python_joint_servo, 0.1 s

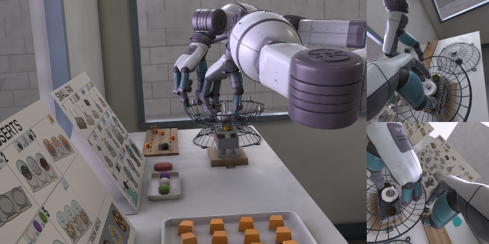R joints 130 55 -86 108 91 -60 5, 756 -156 159, 0 0 -100, 66 75 0, 17, tips 21 32 153, 23 84 155, 9 55 93. L joints 120 33 -76 117 68 -72 37, 666 -78 139, 0 0 -100, -68 73 0, 56, tips 21 -20 153, 34 -96 155, 9 -96 154. Torso joints 278. Base. Camera 707 1263 386, 5 -98 -20, -100 -4 -5
right.servo_j([2.276, 0.962, -1.500, 1.877, 1.597, -1.042, 0.086])
right.gripper.move(0.017)
right.move_thumb(0.021, 0.032, 0.153)
right.move_index(0.023, 0.084, 0.155)
right.move_middle(0.009, 0.055, 0.093)
left.servo_j([2.092, 0.583, -1.319, 2.047, 1.194, -1.255, 0.654])
left.gripper.move(0.056)
left.move_thumb(0.021, -0.020, 0.153)
left.move_index(0.034, -0.096, 0.155)
left.move_middle(0.009, -0.096, 0.154)
torso.move(0.278)
base.move(0.000, 0.000, 0.000)

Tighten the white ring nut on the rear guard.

right.servo_j([2.272, 0.964, -1.501, 1.879, 1.592, -1.037, 0.087])
right.move_thumb(0.021, 0.033, 0.153)
right.move_index(0.023, 0.083, 0.155)
left.move_index(0.034, -0.095, 0.155)
